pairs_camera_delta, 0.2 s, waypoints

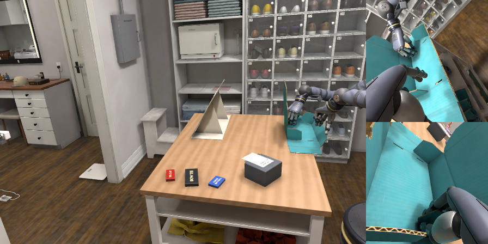R 689 10 1700, -10 94 34, -65 19 -73, 0, tips 13 40 123, 21 51 126, 5 52 123, -13 53 121, -26 54 109. L 702 32 1379, -17 92 36, -14 34 -93, 96, tips 15 12 123, 24 -106 124, 7 -106 125, -10 -40 66, -21 -39 60. Base. Camera 1523, -7 -93 -36

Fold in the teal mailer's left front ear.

R: position x=+1 y=+22 z=+11 rotation rx=-1.0 ry=+1.2 rz=-1.5 thumb thumb_x=+6 thumb_y=+27 thumb_z=-12 index index_x=-1 index_y=-15 index_z=-8 middle middle_x=+0 middle_y=-6 middle_z=-2 ring ring_x=+1 ring_y=-2 ring_z=+0 little little_x=-1 little_y=-3 little_z=-1 | L: position x=+13 y=+26 z=-32 rotation rx=-0.8 ry=-1.8 rz=+2.0 thumb thumb_x=+0 thumb_y=+1 thumb_z=+0 index index_x=+0 index_y=+0 index_z=+0 middle middle_x=+0 middle_y=+0 middle_z=+0 ring ring_x=+0 ring_y=+0 ring_z=+0 little little_x=+0 little_y=+0 little_z=+0 | base forward=+0 left=+0 turn_left=+0.0
